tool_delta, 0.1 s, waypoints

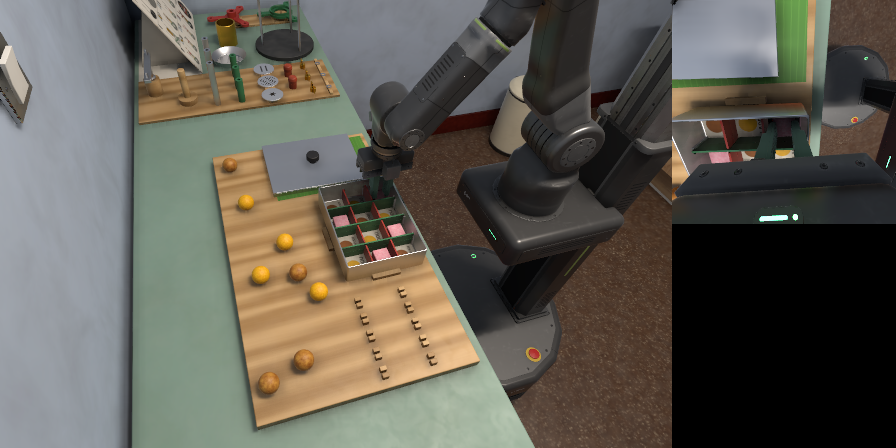R 122 693 677, 0 100 0, 95 0 32, 20. Base. Camera 749, 2 77 64, 100 -3 0

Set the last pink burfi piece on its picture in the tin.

R501500503500500506500 B500500500
